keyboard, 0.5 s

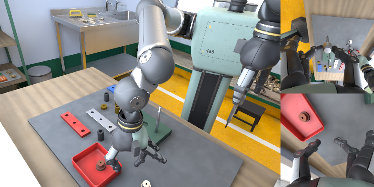R 2 448 323, 1 100 -2, 94 0 34, 36, tips 0 -28 145, 23 99 132, 0 26 147, -23 101 131. L 278 236 393, -1 100 0, -69 -1 -73, 20, tips 0 21 145, 23 -78 145, 0 -17 146, -23 -78 145. Base. Camera 532, 5 54 84, 100 -8 0

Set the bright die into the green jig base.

R> d53 f2 s22 k1 q24 l1 index 0 1 -1 ring 0 1 -1 L> d1 x15
